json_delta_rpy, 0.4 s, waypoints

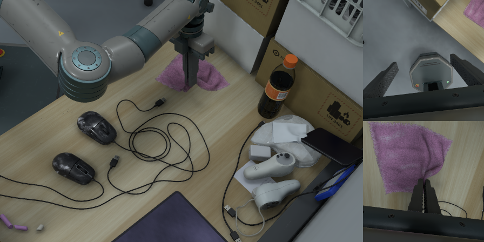R 635 -331 45, 14 -15 -98, 68 -70 20, 4. L 521 28 267, 0 0 -100, 0 -100 0, 128. Camera 459 -1186 1055, 12 57 -81, 99 -3 13

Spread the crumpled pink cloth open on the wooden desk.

{"right": {"position": {"x": 32.4, "y": -36.7, "z": -3.4}, "rotation": {"roll": -7.5, "pitch": -6.9, "yaw": 0.5}, "grip": 0.04}, "left": {"position": {"x": 0.1, "y": 0.0, "z": -0.1}}}
